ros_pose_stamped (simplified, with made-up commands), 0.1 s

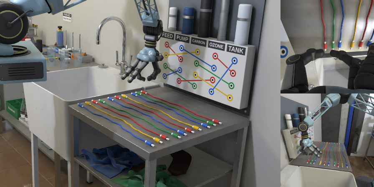R 758 326 929, -8 0 -100, -98 -20 8, 15, tips 0 -20 158, 30 124 157, 0 18 160, -30 125 157. Base. Camera -33 -1335 1436, 40 87 -30, 91 -40 5
pose: {position: {x: 0.7579, y: 0.3257, z: 0.9290}, orientation: {x: 0.774, y: -0.632, z: -0.031, w: 0.025}}
gripper: {position: 0.0149}
thumb: {thumb_x: 0.0000, thumb_y: -0.0203, thumb_z: 0.1578}
index: {index_x: 0.0303, index_y: 0.1243, index_z: 0.1570}
middle: {middle_x: 0.0000, middle_y: 0.0179, middle_z: 0.1602}
ring: {ring_x: -0.0303, ring_y: 0.1247, ring_z: 0.1570}
base: {forward: 0.0000, left: 0.0000, turn_left: 0.000}

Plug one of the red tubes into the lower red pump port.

pose: {position: {x: 0.7588, y: 0.3248, z: 0.9188}, orientation: {x: 0.782, y: -0.622, z: -0.033, w: 0.022}}
gripper: {position: 0.0154}
thumb: {thumb_x: 0.0000, thumb_y: -0.0206, thumb_z: 0.1578}
index: {index_x: 0.0303, index_y: 0.1244, index_z: 0.1569}
middle: {middle_x: 0.0000, middle_y: 0.0181, middle_z: 0.1603}
ring: {ring_x: -0.0303, ring_y: 0.1249, ring_z: 0.1569}
